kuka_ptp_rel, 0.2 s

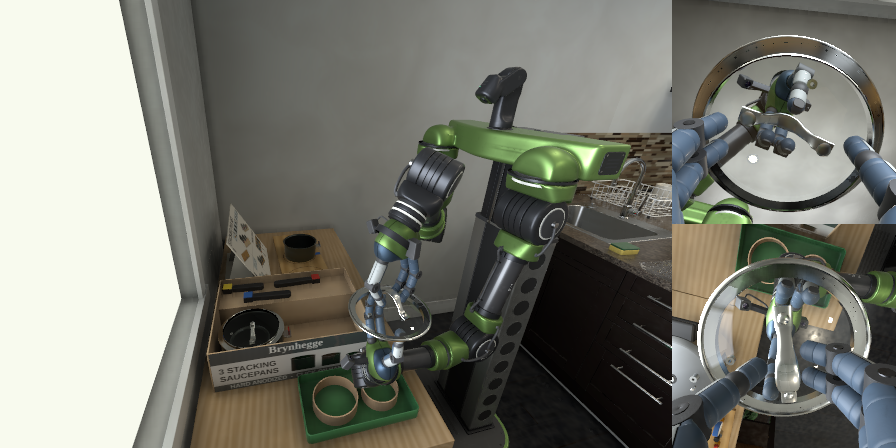R joints -57 75 57 -24 -98 -153, 502 353 417, 0 -1 -100, -94 -34 0, 26, tips 0 -22 146, 12 21 147, -12 21 147. L joints 7 7 92 -139 -79 90, 503 350 365, 0 1 100, 0 100 -1, 92, tips 0 57 148, 12 -52 147, -12 -52 147. Torso joints 557. Base. Camera 730 784 768, -24 -88 -40, -97 25 3

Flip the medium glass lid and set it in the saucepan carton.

R: GRIP(7.6)
R: SET_thumb({thumb_x 0.0, thumb_y 2.2, thumb_z -0.4})
R: SET_index({index_x 0.0, index_y -1.5, index_z -0.4})
R: SET_middle({middle_x 0.0, middle_y -2.3, middle_z -0.4})
L: GRIP(126.1)
